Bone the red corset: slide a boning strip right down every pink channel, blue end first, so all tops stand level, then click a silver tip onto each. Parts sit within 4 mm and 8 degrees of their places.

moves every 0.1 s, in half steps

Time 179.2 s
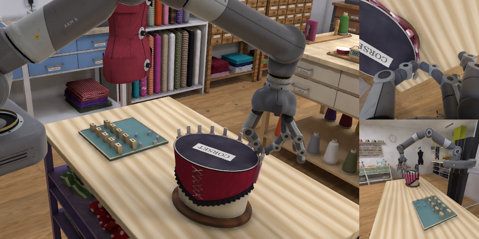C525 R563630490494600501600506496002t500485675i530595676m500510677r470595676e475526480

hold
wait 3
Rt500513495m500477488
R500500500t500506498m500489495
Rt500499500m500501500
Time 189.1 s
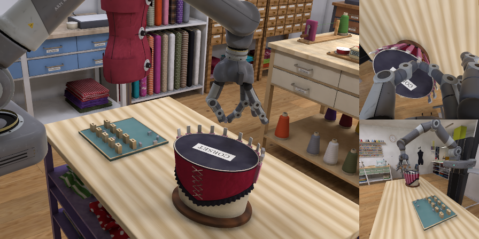C525 R542622520494600500598505518002t500485675i530600675m500510677r470607671e461513491

R572492427499490501500
R570500429499490501500
R566508433500490500500
R556514440500490500500
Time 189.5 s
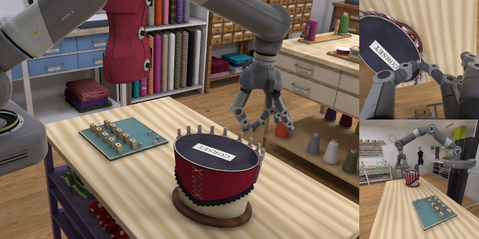C525 R558622504493600500596507526002t500485675i530600675m500510677r470607671e471522484

R535518462500494500500
R515520484500496500500
R502512496
hold
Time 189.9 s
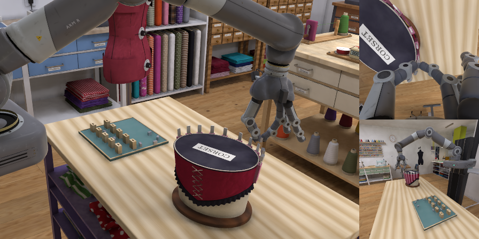C525 R562626499492600500595507530002t500485675i530600675m500510677r470608671e475527482

hold
hold
R501500501
R500502500
R500506500500500497500
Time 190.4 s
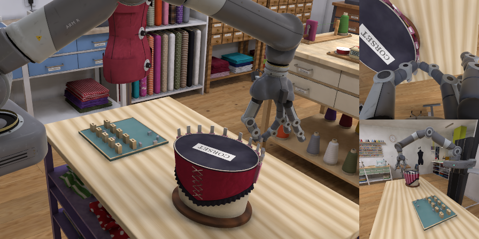C525 R562626499493600500595507530002t500485675i530600675m500510677r470608671e475526482

R500508500
R497508500499500499500
R499510499
R500510500
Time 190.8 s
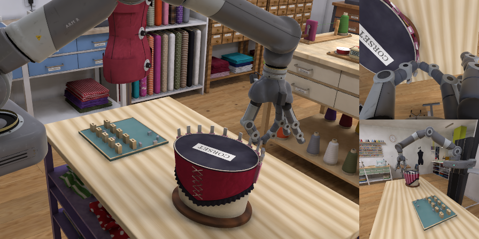C525 R562628499494600499595506530002t500485675i530600675m500510677r470608671e474526482

R499510499
R497512500
R499514501
R499514501
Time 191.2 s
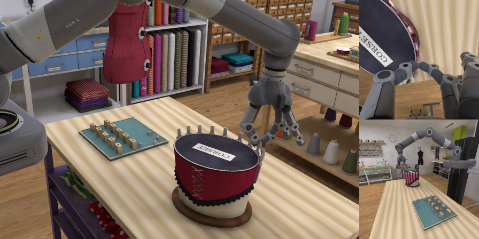C525 R562629499494600499595506530002t500485675i530600675m500510677r470608671e475527483

R497516500
R497518500
R499516499
hold
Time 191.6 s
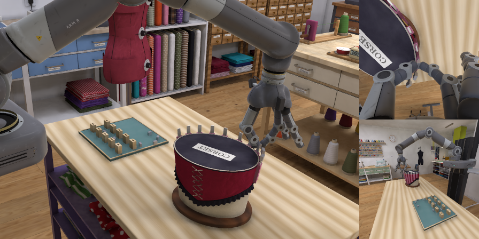C525 R562631499495600499595505530002t500485675i530600675m500510677r470608671e475527483

hold
R497510500500500500500
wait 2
R500510500
Rt500508497m500487494
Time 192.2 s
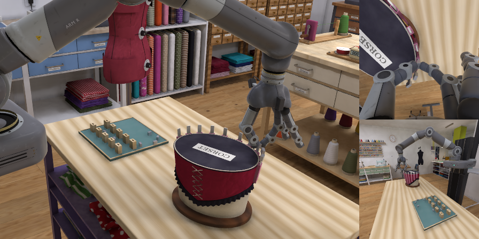C525 R562631499495600499595505530002t500485675i530600675m500510677r470608671e475527483

Rt500501500m500499500
R499508499t500498500m500501500
R500504500t500497500m500502500
R501490499t500496500m500503500
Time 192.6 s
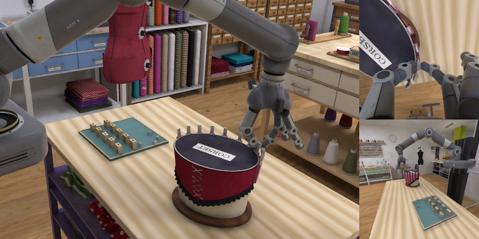C525 R562632499495600499595506530007t500483676i530600675m500513677r470608671e475527483

R503478500t500495500i500507496m500506500r500505497
R495466510i500515491r500511492
R482458528500502500500t500498500i500519487m500504500
R464460550500506500500i500516488m500502501r500506495
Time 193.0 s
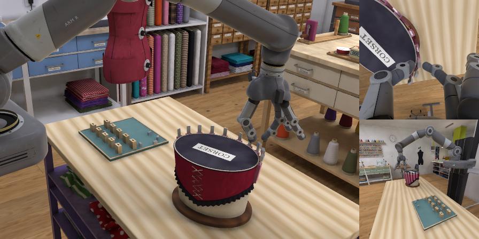C525 R560625501495600499596505529016t500478676i530614666m500518677r470615665e472524483

R447478569500510500500i500509492r500505495
R438496580499510499500i500509492r500507494
R435508583499508499500i500505496r500508494
R434516581501508499500i500503497
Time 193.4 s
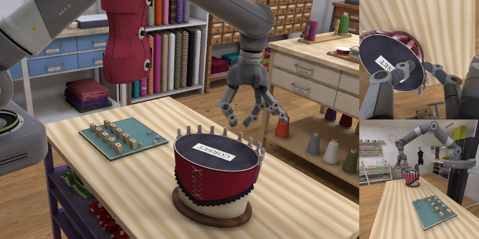C525 R548623518496600499597504522018t500478676i530620661m500519678r470623658e464516491

R435522580501510499500i500505496
R436526578500510500500i500503497m500501500
R436530578500510500500
R438534577500510500500
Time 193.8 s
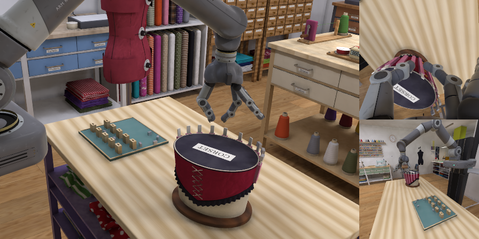C525 R536628534497600500599503516018t500478676i530624658m500519678r470623658e457514499

R438536577501508499500
R438538577501508499500
R438538574501510499500
R439536576500510497500r500502498
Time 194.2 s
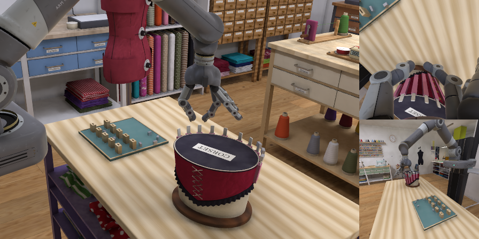C525 R520637553498600500600502507018t500478676i530624657m500520678r470623658e451516508

R439536576499508499500
R438538577500508500500
R439538576501510499500
R439538576501510499500
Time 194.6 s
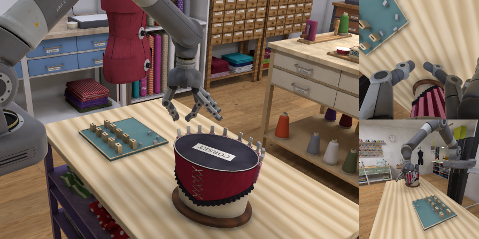C525 R507646570499600500600501500018t500478676i530624657m500520678r470623659e446520518

R438540574501508499500
R439544576500510497500
R441546572500512497500
R447552566501510499500
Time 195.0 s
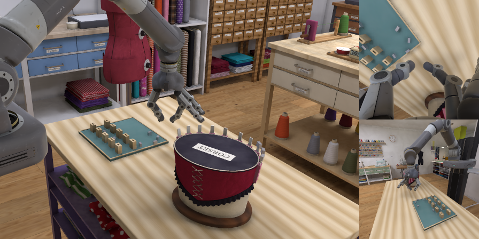C525 R495654585500600499600500493018t500478676i530624657m500520678r470623659e440527529

R457558554501508499500
R470556536
R485542516501502499500
R497524503
